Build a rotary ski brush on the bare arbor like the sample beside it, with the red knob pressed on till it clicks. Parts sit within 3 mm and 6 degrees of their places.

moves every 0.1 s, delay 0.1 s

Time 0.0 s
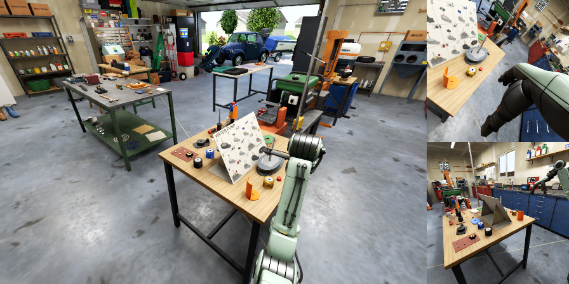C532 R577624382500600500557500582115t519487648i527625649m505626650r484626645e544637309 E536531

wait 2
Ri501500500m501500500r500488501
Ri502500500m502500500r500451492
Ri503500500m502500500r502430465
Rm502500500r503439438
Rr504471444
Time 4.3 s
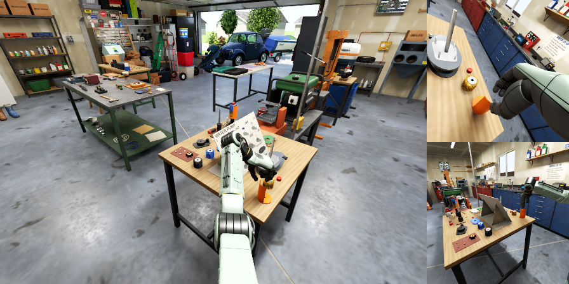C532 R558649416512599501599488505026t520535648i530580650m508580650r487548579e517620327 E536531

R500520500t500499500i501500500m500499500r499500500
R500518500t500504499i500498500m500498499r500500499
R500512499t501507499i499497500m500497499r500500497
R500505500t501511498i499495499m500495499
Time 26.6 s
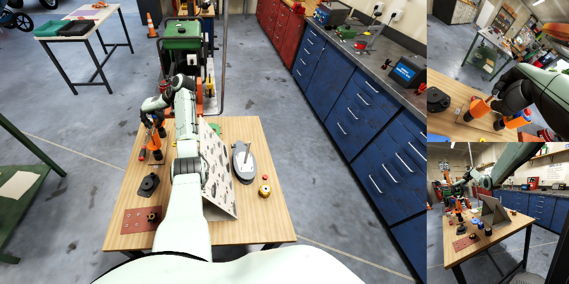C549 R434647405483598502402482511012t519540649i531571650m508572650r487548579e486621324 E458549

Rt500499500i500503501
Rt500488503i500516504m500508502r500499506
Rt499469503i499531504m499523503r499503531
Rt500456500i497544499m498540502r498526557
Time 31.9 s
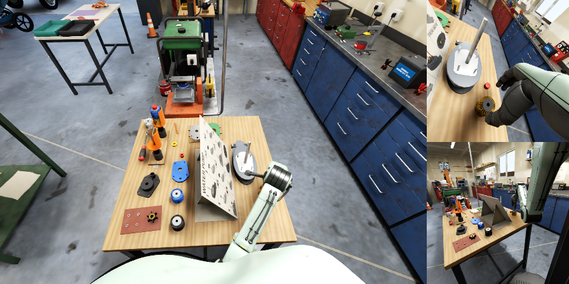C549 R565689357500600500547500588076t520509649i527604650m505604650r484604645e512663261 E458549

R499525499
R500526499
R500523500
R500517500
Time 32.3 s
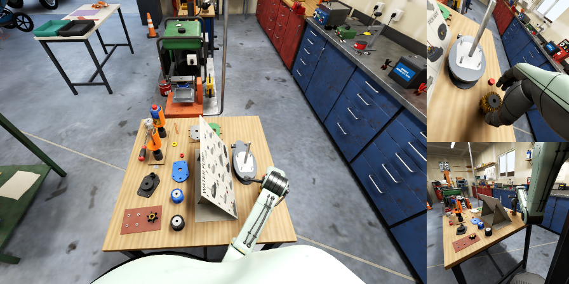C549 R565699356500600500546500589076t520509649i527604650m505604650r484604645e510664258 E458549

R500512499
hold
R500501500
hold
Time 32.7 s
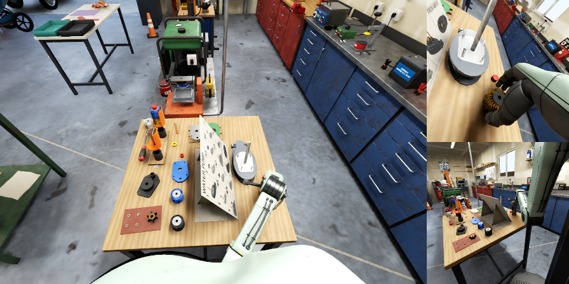C549 R565704356500600500546500589076t520509649i527604650m505604650r484604645e509665257 E458549

hold
Rt501509500i500492500m500492500
Rt503521500i500488500m499491501
Ri500488500m499491501
Ri500490500m500491501
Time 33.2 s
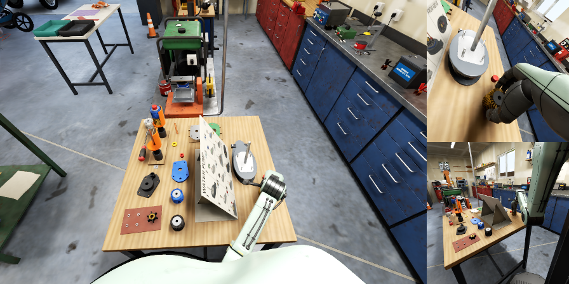C549 R565704356500600500547500589055t521521649i527595650m505597650r484604645e509665257 E458549

Rt501512499i500490500m501490500
Rt502516498i501490500m501489499
Rt502521497i501489500m501488499
Rt501522496m500488497
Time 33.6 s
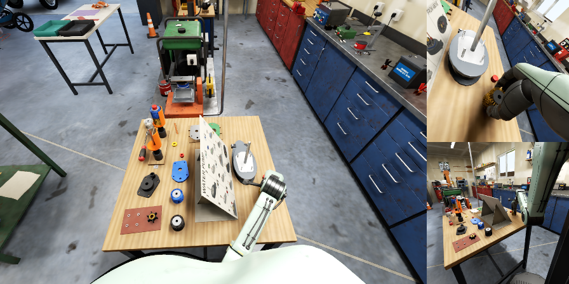C549 R565704356500600500547500589048t523525650i528592651m505591651r484604645e509665257 E458549

R499501500t500523496m500488497
Rt498523496
hold
hold
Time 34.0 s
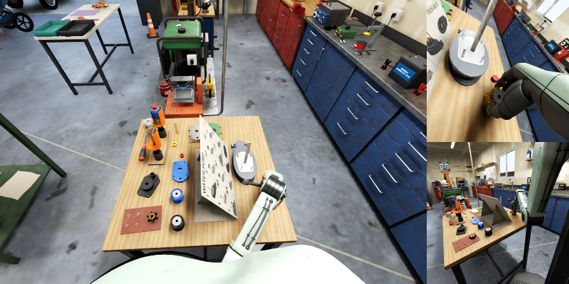C549 R565704356500600500547500589046t523525650i529592652m504590652r484604645e509665257 E458549

R500495500
R499487500500499500500
R494474501500495500500
R487463501500490500500
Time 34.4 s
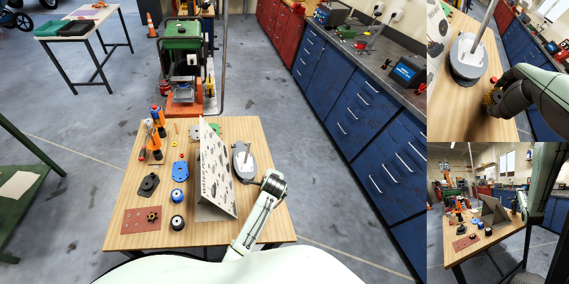C549 R565700356500600500545500589047t523525650i529592652m504591652r484604645e509665257 E458549

R481456504500486500500
R476453508500484500500
R475454512500484500500
R475455515500484501500
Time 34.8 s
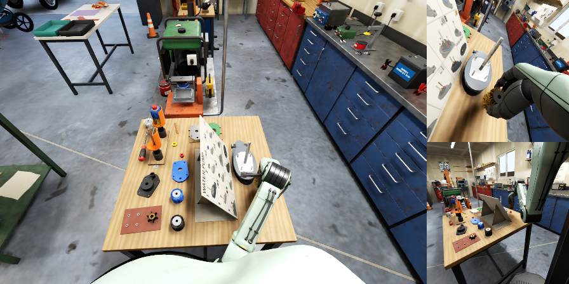C549 R556681358501600500525500597047t523525650i529592652m504591652r484604645e511663262 E458549

R475456519500486501500
R474458523499487501500
R474461527499488501500
R474464530500489500500
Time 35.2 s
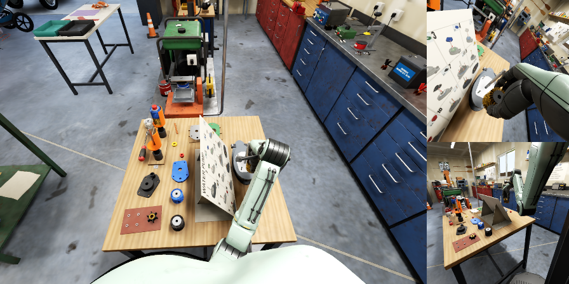C549 R544662367500600500504500600047t523525650i529592652m504591652r484604645e516659274 E458549

R475466533501491500500
R476469536500492501500
R477472538500493501500
R477474540501495500500
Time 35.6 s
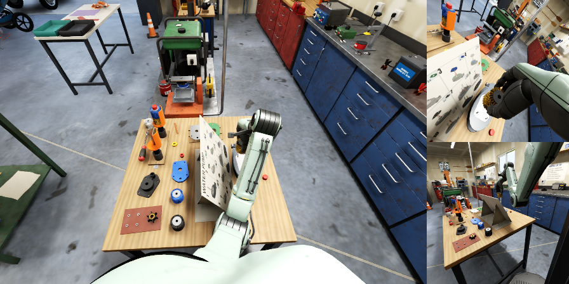C549 R533648382500600499490501600047t523525650i529592652m504591652r484604645e518650292 E458549

R476475541501495500500
R476476540501496500500
R473477539501496500500
R469479537501496500500
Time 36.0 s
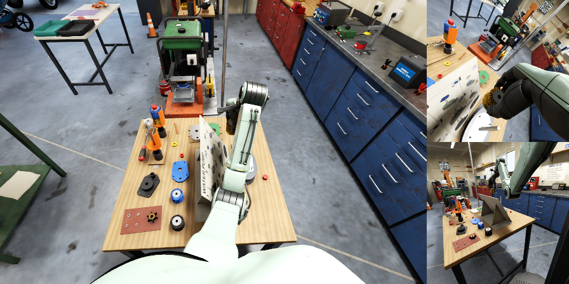C549 R522637400500600499483501599047t523525650i529592652m504591652r484604645e516638307 E458549

R465481534501496500500
R461482530501497500500
R457484524501497500500
R453488519502497500500
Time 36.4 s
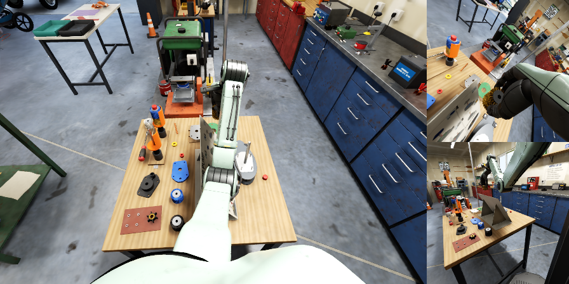C549 R505629414500600499477501597047t522525650i529592652m504591652r484604645e509626319 E458549

R450491513502498500500
R449493507501498501500
R448496501
R448499497
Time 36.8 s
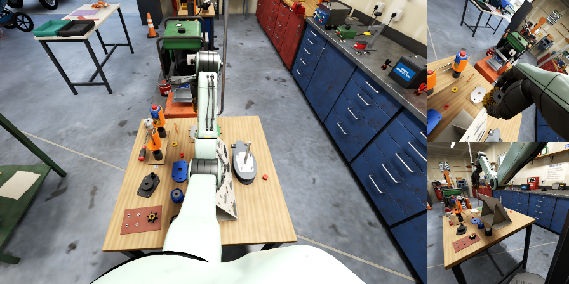C549 R483625419500600500474500596047t522525650i529592652m504591652r484604645e498622324 E458549

R448502492
R448503489
R449504487500499500500
R450504486
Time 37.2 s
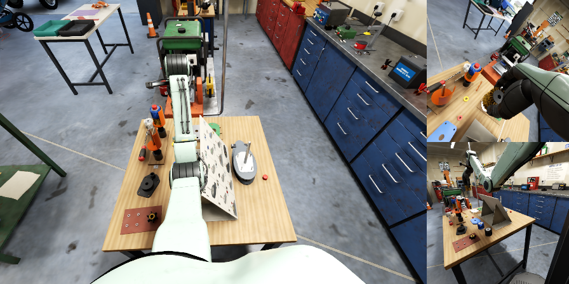C549 R460627415500600500474500596047t522525650i529592652m504591652r484604645e485623322 E458549

R450504486
R450504487
R453505488
R459504489
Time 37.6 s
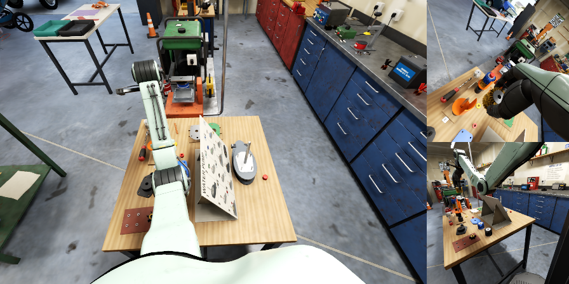C549 R437629409500600500473500596047t522525650i529592652m504591652r484604645e473625318 E458549

R471502492
R483501495
R493500498
hold
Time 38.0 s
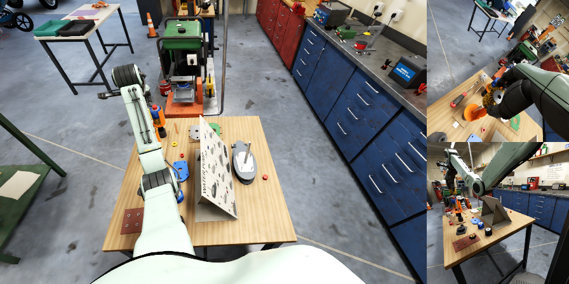C549 R426630406500600500473500596047t522525650i529592652m504591652r484604645e465625315 E458549

R500499500
hold
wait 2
R500506500500501500500
R500514500500502500500
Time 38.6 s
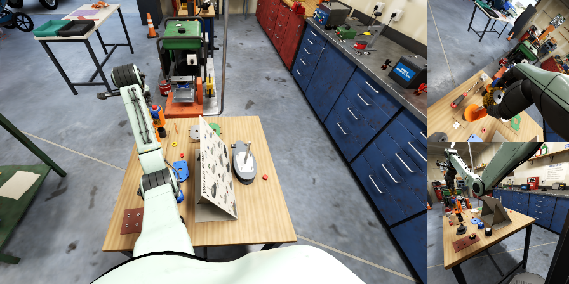C549 R426630406500600500473500596047t522525650i529592652m504591652r484604645e465625315 E458549

R500524500499502500500
R500529500
R500526500
R500517500
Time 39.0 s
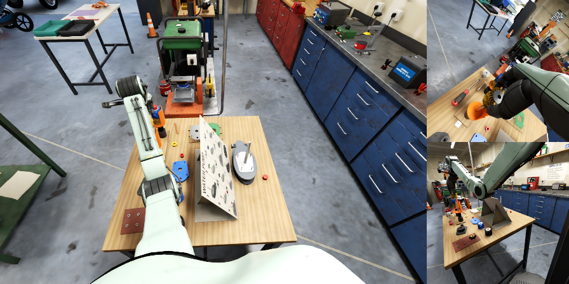C549 R426641406500600499475501597047t522525650i529592652m504591652r484604645e466629312 E458549

R500513499
R500512499
R500512500
R500514500
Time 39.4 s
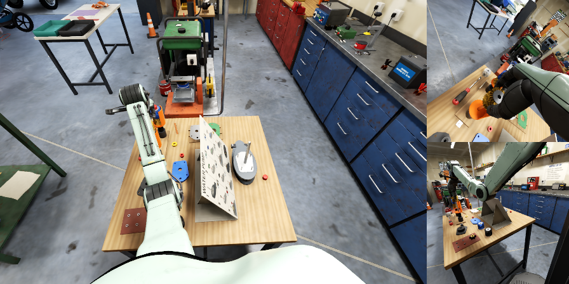C549 R426648406500600499475501597047t522525650i529592652m504591652r484604645e467632309 E458549

R500522500
R500530500
R500535499
R500535499
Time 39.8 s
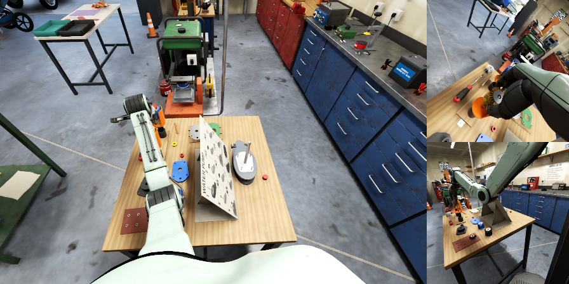C549 R426659406500600499475501597047t522525650i529592652m504591652r484604645e468636307 E458549

R500530500
R500523500
R500515499
R500510499
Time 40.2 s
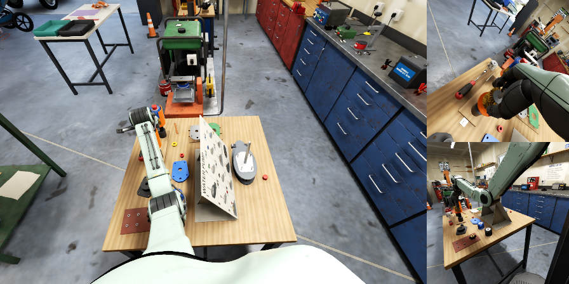C549 R426672406500600499475501597047t522525650i529592652m504591652r484604645e470640302 E458549

R500504500
hold
R500501500
hold
Rt495490499i500506500m500507500
Rt494476497i500510500m500511500
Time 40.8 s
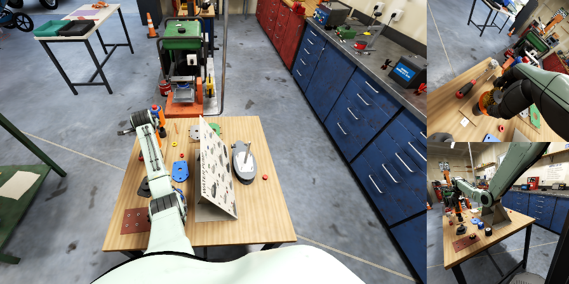C549 R426673406500600499475501597047t522525650i529592652m504591652r484604645e470640302 E458549

Rt494472497i500513500m500511500
Rt497482497i500506499
Rt499501500i499499499m501500499
Rt500511501m501497499
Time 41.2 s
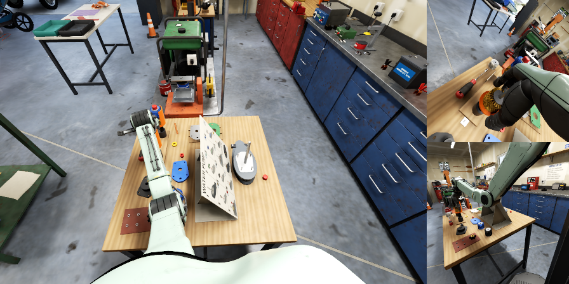C549 R426673406500600499475501597083t516500648i529603652m504602652r484604645e470640302 E458549

Rt500512501i498497499m501497498
Rt501508500i499498499
hold
hold
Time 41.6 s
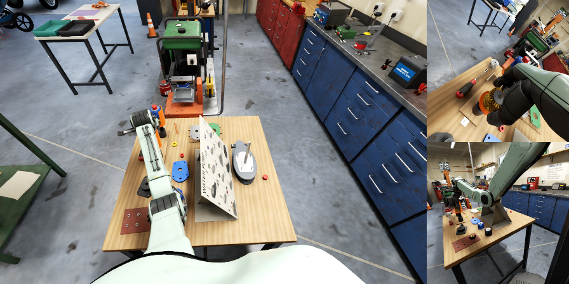C549 R426673406500600499475501597067t516512648i527599650m505599650r484604645e470640302 E458549

hold
Rt503496500i500504500m500504500r500499500
Rt503492500i500508500m500508500r500502500
Rt502490500i500510500m500510500r500506500
Rt501489500i500511500m500511500r500510500
Rt500490501i500511500m500511500r500511500
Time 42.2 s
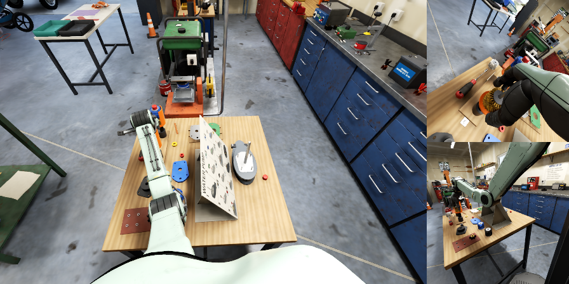C549 R426673406500600499475501597080t519507648i527606650m505606650r484606645e470640302 E458549

Rt500489500m500511500r500510500
Rt500491500i500507500m500511500r500509500
Rt500492499i500505500m500510500r500507500
Rt500494499m500506500r500507500
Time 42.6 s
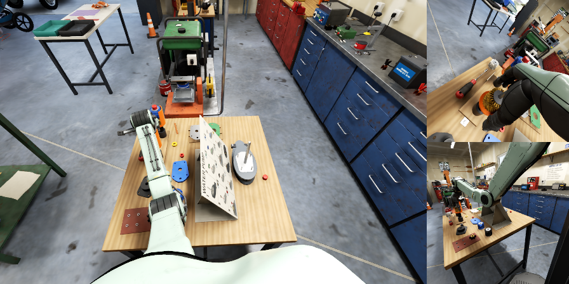C549 R426673406500600499475501597106t519493649i528618650m505620650r484620646e470640302 E458549

Rt500496499i500502500
R500497500t500507501i500496500m500495500r500495500
R500491500t500511501i500492500m500491500r500490500
R500479500t500514501i500489500m500489500r500489500
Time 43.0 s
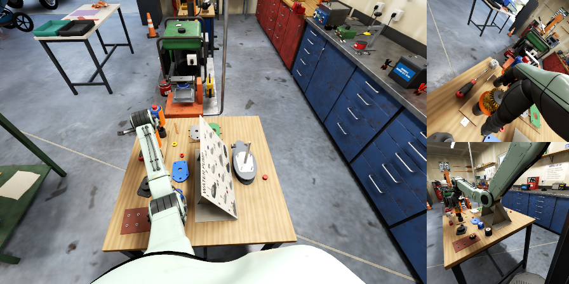C549 R426673406500600499475501597114t519489648i528621650m505625650r484625646e470640302 E458549

R500466500t500511500i500490500m500489500r500490500
R500456500t500510500i500491500m500489500r500490500
R500450500500501500500t500504500i500497500m500490500r500491500
R508458495500503500500t500504500i500497500m500495500r500496500
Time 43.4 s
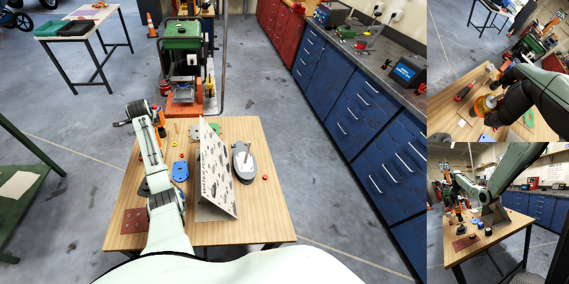C549 R426659406499600500475500597084t519505649i527607650m505610650r484610646e469637306 E458549

R523475486500506500500t500503500i500499500m501500500r500497500
R535494477499508500500t501514500i500493500m500498500
R541507473499509500500t500501500i500499500m500498500
R542514471499509499500t500506500i500497500m500496500
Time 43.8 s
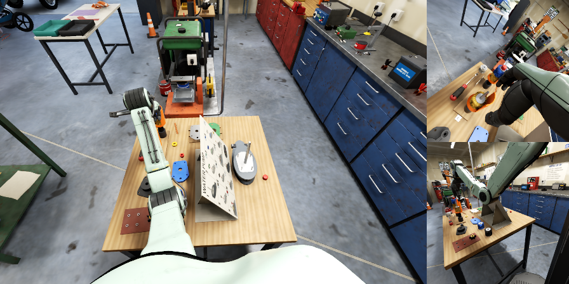C549 R434647400499600500483500599074t520511649i527604650m506606650r484605646e471638305 E458549

R540517468499509499500t499493500i500502500m500499500
R535518464499509499500
R529518459499509499500m500501500
R522517454499510499500
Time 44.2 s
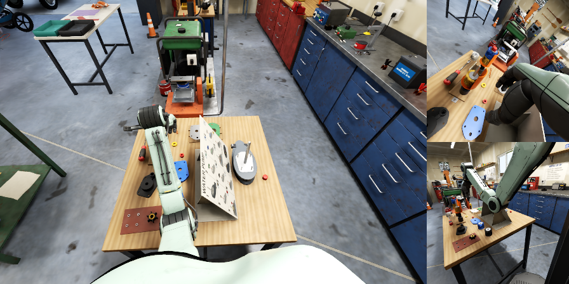C549 R451653386499600500497500600073t519511649i527603650m505603650r484605646e479650292 E458549

R514517451499510499500
R509519450499509499500
R505523451499509499500
R502530457499510500500
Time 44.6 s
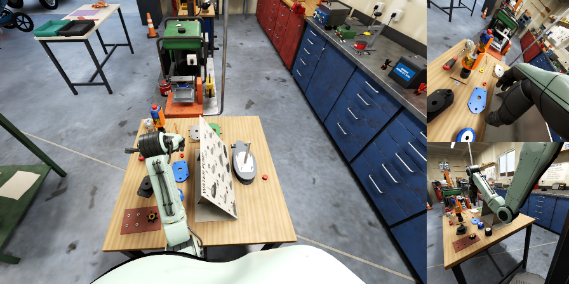C549 R459662363499600501513499599075t519509649i527603650m505603650r484604646e485662269 E458549

R501538464499510500500
R502543474499510499500
R501544485499509499500
R500537493499506500500
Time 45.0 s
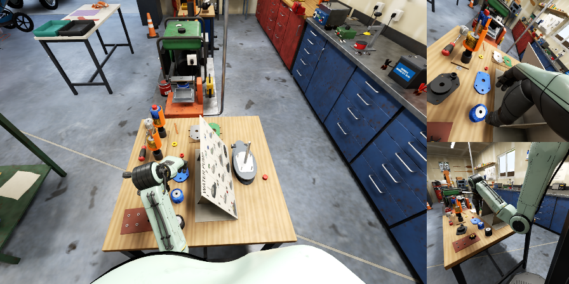C549 R460676350500600501527499596075t519509649i527603650m505603650r484604646e489665255 E458549

R500525498500504500500
R500513500
R500505499
hold
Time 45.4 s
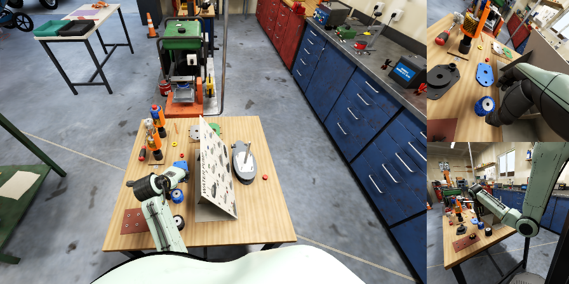C549 R460688348500600500534500594076t519509649i527603650m505603650r484604646e492666249 E458549

hold
hold
R500504501
R500510501
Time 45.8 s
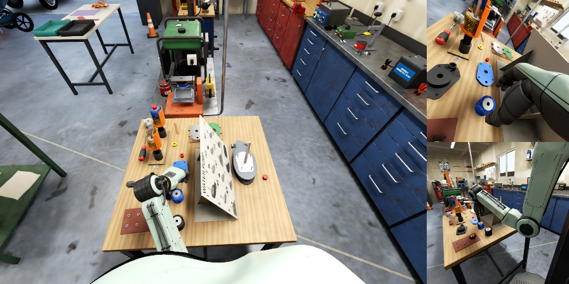C549 R460688348500600500534500594076t519509649i527603650m505603650r484604646e492666249 E458549

R500518500
R499525499
R500527499
R500523500
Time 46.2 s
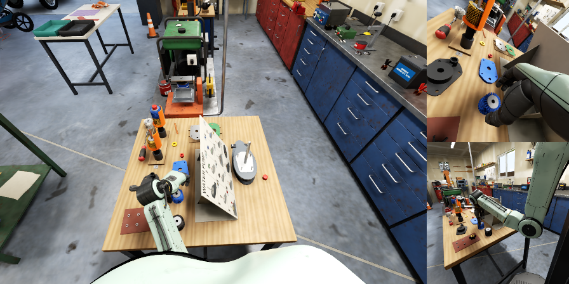C549 R460697348500600500533500594076t519509649i527603650m505603650r484604646e493667246 E458549

R500517500
R500511500
R500505500
hold
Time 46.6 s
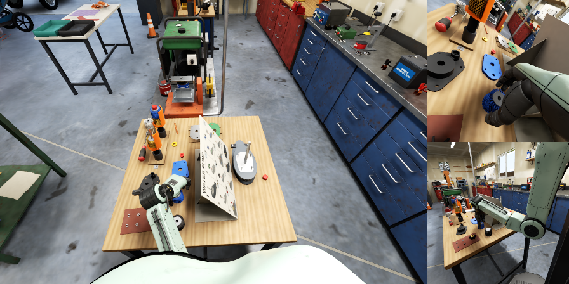C549 R460704348500600500534500594076t519509649i527603650m505603650r484604646e494667244 E458549

hold
Rt502508500i500492500m500492500
Rt503521500i500487500m499490501
Ri500488500m499490501
Ri500489500m500490501
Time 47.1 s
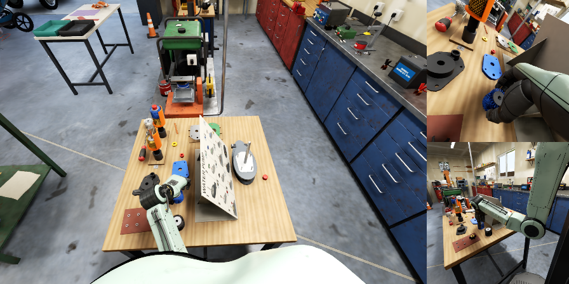C549 R460704348500600500534500594055t521521649i527594650m505596650r484604646e494667244 E458549

Rt501511499i500489500m500490500
Rt502514498m501489499
Rt501516498m501490498
Rt501518497
